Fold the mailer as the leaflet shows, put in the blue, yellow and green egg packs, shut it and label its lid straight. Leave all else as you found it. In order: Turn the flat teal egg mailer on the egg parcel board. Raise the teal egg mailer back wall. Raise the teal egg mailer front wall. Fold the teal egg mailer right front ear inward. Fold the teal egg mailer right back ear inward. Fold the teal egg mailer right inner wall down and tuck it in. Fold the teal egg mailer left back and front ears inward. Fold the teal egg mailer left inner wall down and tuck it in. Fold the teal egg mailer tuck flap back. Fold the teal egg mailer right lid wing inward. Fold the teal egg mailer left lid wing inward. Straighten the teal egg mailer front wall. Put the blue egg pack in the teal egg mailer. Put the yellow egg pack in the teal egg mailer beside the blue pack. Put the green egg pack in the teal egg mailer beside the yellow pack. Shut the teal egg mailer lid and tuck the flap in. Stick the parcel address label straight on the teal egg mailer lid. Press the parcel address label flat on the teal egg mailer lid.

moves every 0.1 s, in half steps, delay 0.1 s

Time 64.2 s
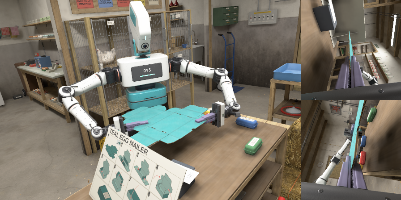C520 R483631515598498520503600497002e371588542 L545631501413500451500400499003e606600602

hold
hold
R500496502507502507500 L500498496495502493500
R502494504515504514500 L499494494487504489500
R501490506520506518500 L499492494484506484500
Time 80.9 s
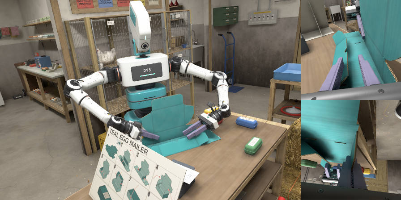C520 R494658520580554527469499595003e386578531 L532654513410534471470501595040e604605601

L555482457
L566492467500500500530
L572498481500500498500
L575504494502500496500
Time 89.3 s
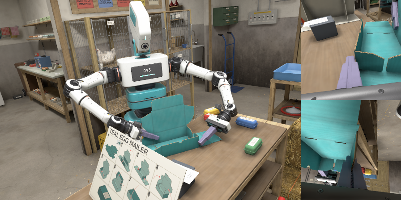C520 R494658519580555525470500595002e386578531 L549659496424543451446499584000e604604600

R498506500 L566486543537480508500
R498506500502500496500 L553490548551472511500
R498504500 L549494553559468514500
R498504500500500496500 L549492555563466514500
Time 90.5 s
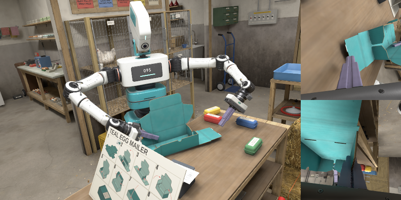C520 R494657519583549526470500596002e383582532 L585653529435572476429431485000e613581614

R494504497508500483500 L494554501510496501500
R492506497508500483500 L481550492
L459530484
L444506480
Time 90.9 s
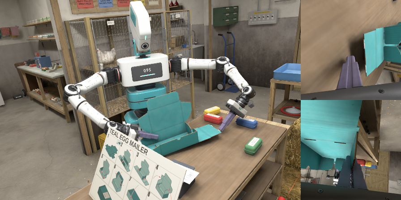C520 R493656519587541527470501595003e382586534 L584662530435573480431432478000e612584611

R494512497504502498500 L450480481498500502500
R496514498502502504500 L461460484497500508500
R498514498499500508500 L471446489497500512500
R500512500499500508500 L473440491497500514500
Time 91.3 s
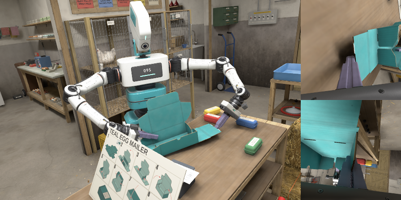C520 R493656519586543526471500596003e382585533 L573658526432570479433429479000e612582610

R502510502499500510500 L467444489494500519500
R502510502497500514500 L457452486491500525520
R502510502497500514500 L449464483491500525500e498506496
R502508502497500512500 L444474482494500521540
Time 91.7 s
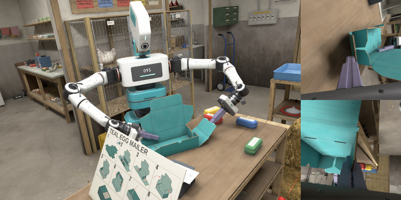C520 R494657519583549526470500596002e384582532 L566648524424560476443420482000e612583611

R500508502497500510500 L438484480497500514500
L436496479497500508540
R500508500 L436500477498500504531
L438506480500500500521
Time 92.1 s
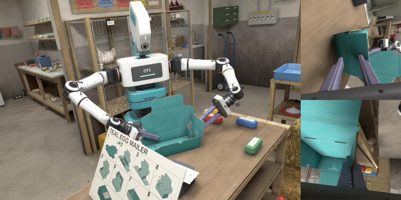C520 R494658519582552525471500596003e384580532 L551644519417550474452413485058e611585607

L446514482503500492500
L455522485506500483500
L467528489511500469500
L479530494514500459489e477436453
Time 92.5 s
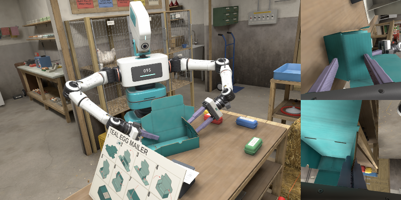C520 R494658519582552525471500596002e385580532 L540647516423558475445419482069e608581600

L488526497515502455500
L494520497515502453480
L498518500515500451500
L500518500517500451500e445444444
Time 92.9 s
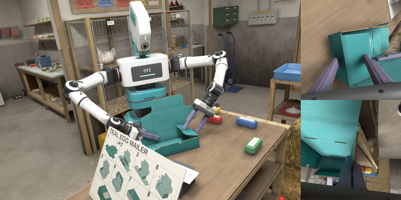C520 R494658519582552525471500596002e385580532 L537651515443580482423441476064e602568591

L498514500517500453500e445470444
L502516500515500455490
L506518501515500455500e429472445
L504520500514500459496e435494447
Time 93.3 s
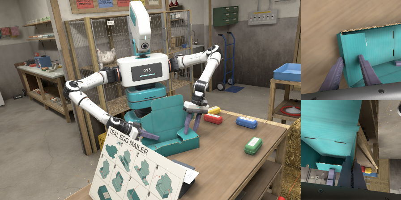C520 R494658519582552525471500596002e385580532 L538655516480598494407479471039e585557576

L504526500511500471500
L500534500506500484500
L502538502
L504538502e505526494
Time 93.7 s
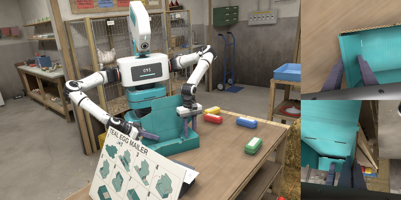C520 R494658519581552525471500596002e385579532 L539658515500600499405500470036e578557570

L504526502e508526497
hold
hold
hold
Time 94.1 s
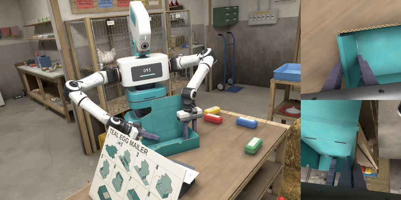C520 R494658519581552525471500596002e385579532 L539663516500600500405500470036e579561570

L504510500
L504516502500500500486
L508516503
L512510503502500500476
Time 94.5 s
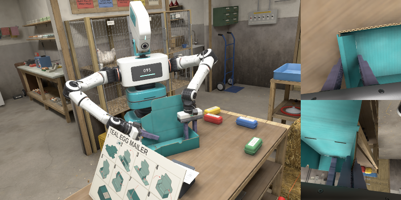C520 R494658519581552525471500596002e385579532 L539665516499600500405499470036e579562570

L514506503
L518508504500498498490
L510512503500500496492
L508514503502500496493e502512498
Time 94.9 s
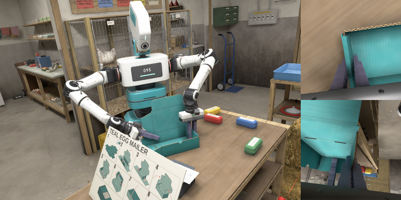C520 R494658519581553525471500596002e385579532 L541665517499600499405499470017e581562571

L506512501502500498491
L508508501502498498486
hold
R500506500
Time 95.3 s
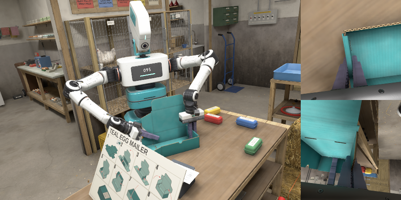C520 R494658519581553525471500596002e385579531 L542666517500600500405500470009e581564570

hold
hold
R500506500500500502527
hold
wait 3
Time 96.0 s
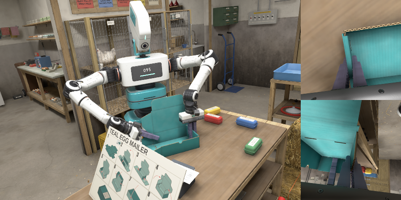C520 R494658519581553525471500596015e385579531 L542666517500600500405500470008e581564570

hold
R490494495 L502506500500500500500
R471480491
R448464483e457482526
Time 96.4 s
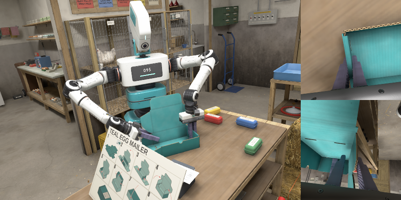C520 R491656518581554525471500596029e383578533 L542666517500600500405500470008e581564571

R430452477e442490538
R418446474e439488544
R414442471e441492548
R431446467492492499471e458500536
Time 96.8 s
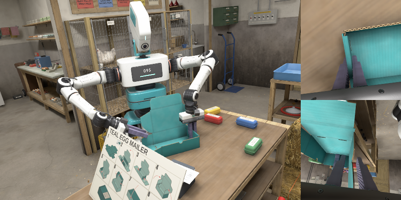C520 R476646514581554524471500596029e373575540 L542666517500600500405500470008e581564571

R458458461478482496500e484500514
R496470459463472490500e516496486
R532482459449460487500
R560490464437454484500
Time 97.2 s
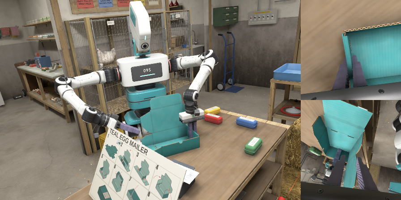C520 R471637505579556527453527584011e372575540 L542666517500600500405500470008e581564571

R577492472432452481500
R587496479432452481500
R592502483431450483500
R592506485433452483500
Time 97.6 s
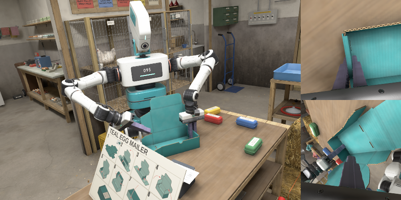C520 R490637500576559527435567536000e385578531 L542666517500600500405500470008e581564571

R588508487438456482500
R587516495445462484500
R590526503459472490500
R593536512475484493500e572518479
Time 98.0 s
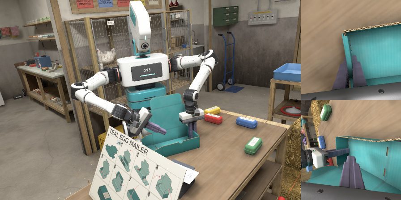C520 R507639498575561525439579491000e396581527 L542666517500600500405500470008e581564571

R593546518488494497500e574520483
R586552523e569526489
R576552522e567530493
R566550519e556530500
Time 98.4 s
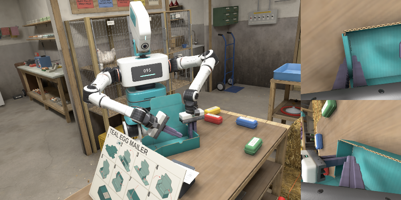C520 R527649502575562524441579481000e412586523 L542666517500600500405500470008e581564571

R558550518e552534503
R553550515e552532505
R547546513e548530507
R535540512e535528508
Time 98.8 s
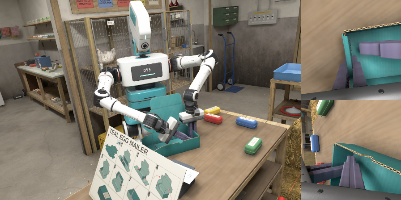C520 R539660506575562524441579482000e425593523 L542666517500600500405500470008e581564571

R519534506e523522506
R508522501e512514503
R506514503e506508503
R504514502500500500500e506508501
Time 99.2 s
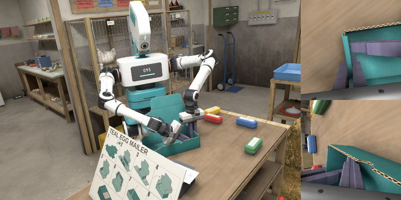C520 R542665507575561524441579482000e430597525 L542666517500600500405500470008e581564571

Re506504501
hold
hold
L498506500502502502511
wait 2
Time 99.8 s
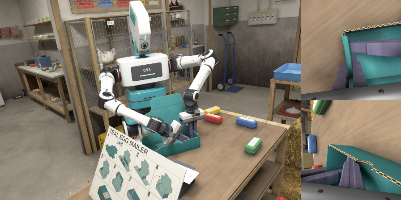C520 R543665507576561524442579481000e430597525 L543666517500600500405500469008e581564571

hold
hold
L498504498500500500500
L498488498
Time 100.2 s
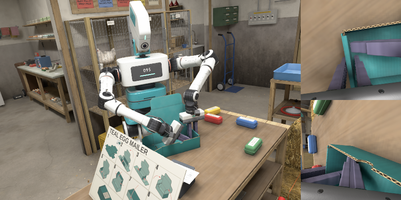C520 R543665507576561524442579482000e430597525 L542666517500600500405500470019e581564571

L498462498
L502436498
L502420498
L502426498
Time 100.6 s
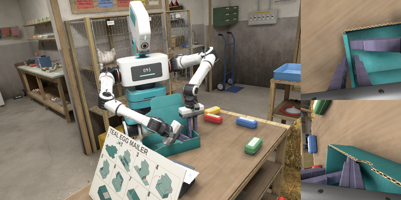C520 R543665507576561524442579482000e430597525 L542654517500600500405500470019e582558573

L504444500
L510466503
L520488504
L520508504
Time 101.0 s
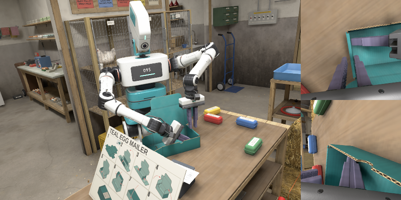C520 R543665507576561524442579482000e430597525 L544645518500600500405500470019e584554576

L512522501
L504528504
L501530510
L502528516
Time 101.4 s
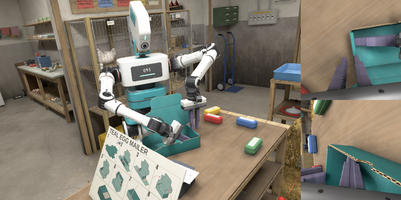C520 R543665507576561524442579481000e430597525 L545649518500600499405500470019e586555577

L504536524
L505542529
L505544533
L505546533
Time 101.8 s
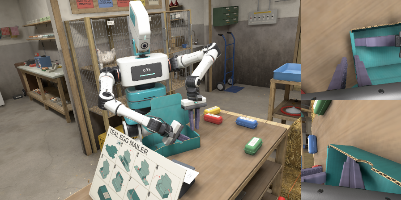C520 R543665507576561524442579481000e430597525 L545649518499600495405497469020e587555578

hold
hold
hold
hold
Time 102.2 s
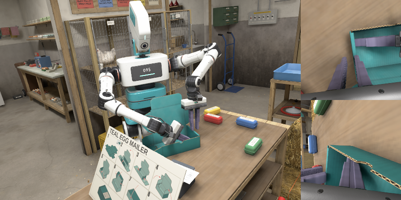C520 R543665507576561524442580481000e430597525 L545649518498600494405496469020e588555579

hold
hold
hold
hold
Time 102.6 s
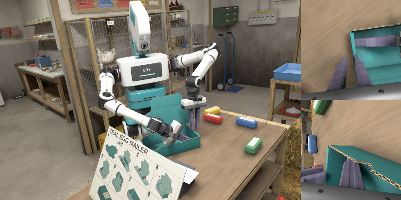C520 R543665507576561524442580481000e430597525 L546649518498600494405496469020e588555579

hold
hold
R496494500 L504530521
R484472496 L503514510
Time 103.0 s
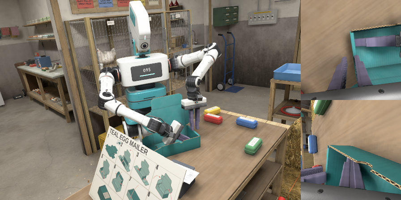C520 R543664507576561524442579481000e430597524 L546649519498600496405497469020e588555579

R461450486 L502494500
R438438478500500500530 L499478494506502497506e483486492
R422438474 L487474489
R414444473 L479490490
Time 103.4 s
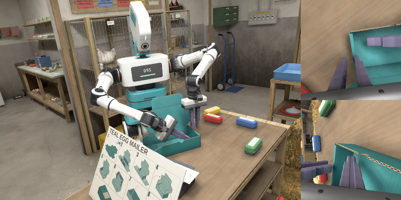C520 R530652503575561523441579481000e417588523 L545646518500600500405500470019e584554577

R410452473 L483522494
R406460472500498500540 L492552497500500500494
R404464472498498500540 L498566500
R404468476492498499540 L500562500498500500474
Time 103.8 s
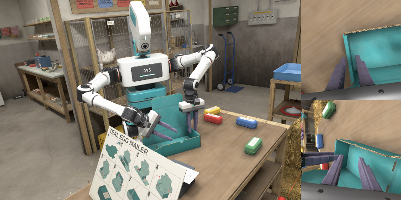C520 R510642497576561523442579481059e400583525 L543655517500600501405500470026e582558573

R401480486478496498500 L500538500
R398492496466494495500e401486544 L500514500
R395502501455492491500
R397510506449490491500
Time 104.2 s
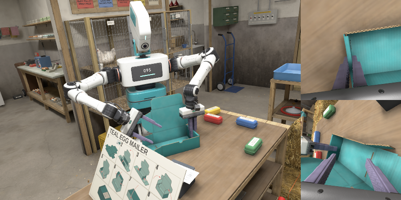C520 R487639496577563510446573459080e378581536 L543659517500600500405500470008e582561572

R397514508446490493500
R401514508447490491540
R414520511445484488540
R432530515441476488540
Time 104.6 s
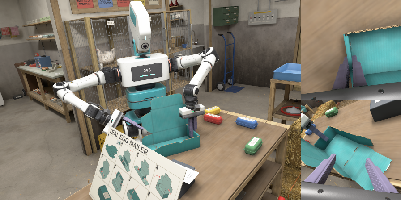C520 R466643498582557491455553428083e359584555 L543659517500600500405500470008e582561572

R458540516441468490540
R480544518443464490523
R490542517449466491500
R490538515454470493500 L500502500500500500500
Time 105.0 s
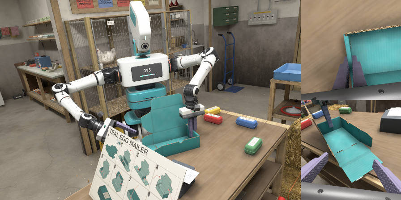C520 R460651502588546490479519404125e355589561 L543659517500600500405500470008e582561572

R493528511464476494500
R495520508476484496500
R498510504486490499500
R500504502
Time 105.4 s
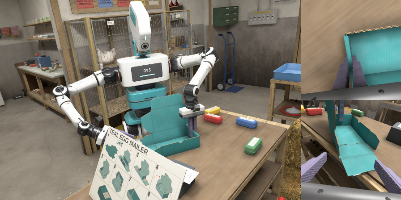C520 R458656504591542493492500400128e356592561 L542659517500600500405500470008e582561572

hold
hold
R518512498
R539522496500502500500e519512476
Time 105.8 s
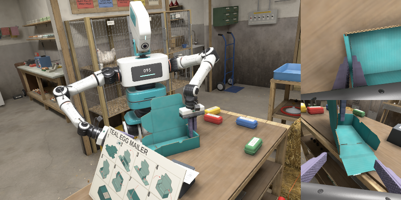C520 R459656504590542493493500400128e356592561 L542659517500600500405500470008e582561572

R553524495
R559518494
R561514490
R558508484
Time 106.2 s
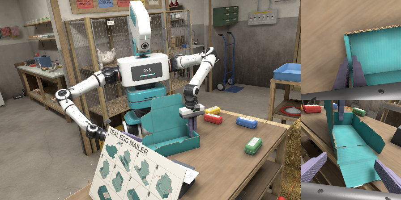C520 R472661502591542493492500400128e363598553 L542659517500600500405500470008e582560572

R545504468
R531502455
R521500448
R521500448500500502500
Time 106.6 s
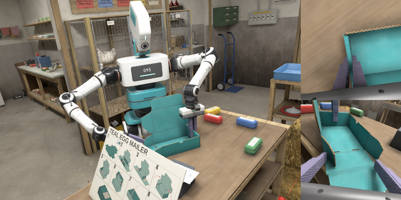C520 R479662495590542493493500400128e369600547 L543659517500600500405500469008e582560572

R524500462500490502500
R524502480500478500500
R523500492500472500500
R520500502500472500460
